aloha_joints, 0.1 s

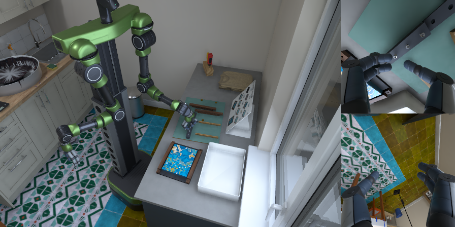R joints 100 -20 125 -20 -95 -100, 43 -495 196, 32 -13 -94, 95 0 32, 84, tips 0 -51 146, 12 50 147, -12 50 147. L joints 1 -12 96 -37 -69 -106, 408 286 68, 0 -2 -100, 42 91 -2, 22, tips 0 20 130, 12 -19 131, -12 -19 131. Torso joints 799. Base. Camera 1147 -840 1443, -47 57 -67, 79 61 -3
[0.016, -0.203, 1.669, -0.652, -1.205, -1.855, 0.17, 0.000, 0.020, 0.130, 0.012, -0.019, 0.131, -0.012, -0.019, 0.131, 1.739, -0.344, 2.181, -0.351, -1.659, -1.742, 0.67, 0.000, -0.051, 0.146, 0.012, 0.050, 0.147, -0.012, 0.050, 0.147, 0.799, 0.000, 0.000, 0.000]

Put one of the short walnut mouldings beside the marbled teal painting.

[0.229, -0.141, 1.613, -0.672, -1.215, -1.848, 0.17, 0.000, 0.020, 0.130, 0.012, -0.019, 0.130, -0.012, -0.019, 0.130, 1.739, -0.345, 2.181, -0.351, -1.659, -1.742, 0.67, 0.000, -0.051, 0.146, 0.012, 0.051, 0.147, -0.012, 0.050, 0.147, 0.799, 0.000, 0.000, 0.000]
